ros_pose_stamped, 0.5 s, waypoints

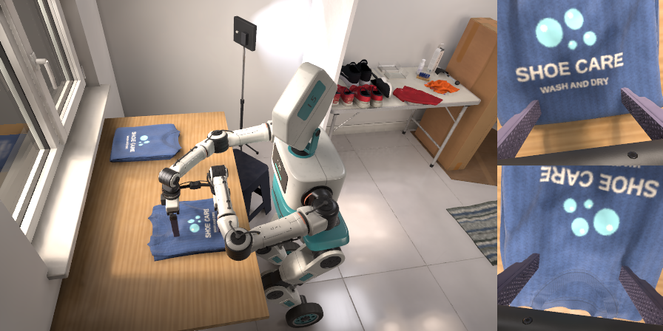R 563 -4 814, 0 0 -100, 3 100 0, 126. L 383 0 814, 0 0 -100, -3 -100 0, 126. Base. Camera 475 895 1951, -16 -71 -68, -98 18 5
right_pose: {position: {x: 0.5633, y: -0.0040, z: 0.8136}, orientation: {x: -0.013, y: -1.000, z: 0.002, w: 0.001}}
right_gripper: {position: 0.1256}
left_pose: {position: {x: 0.3830, y: 0.0004, z: 0.8145}, orientation: {x: 1.000, y: -0.013, z: 0.001, w: 0.002}}
left_gripper: {position: 0.1261}
base: {forward: 0.0000, left: 0.0000, turn_left: 0.000}

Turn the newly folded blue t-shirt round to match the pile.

right_pose: {position: {x: 0.5632, y: -0.0041, z: 0.7892}, orientation: {x: -0.013, y: -1.000, z: 0.002, w: 0.001}}
left_pose: {position: {x: 0.3836, y: 0.0003, z: 0.7911}, orientation: {x: 1.000, y: -0.013, z: 0.001, w: 0.002}}
base: {forward: 0.0001, left: 0.0000, turn_left: 0.000}
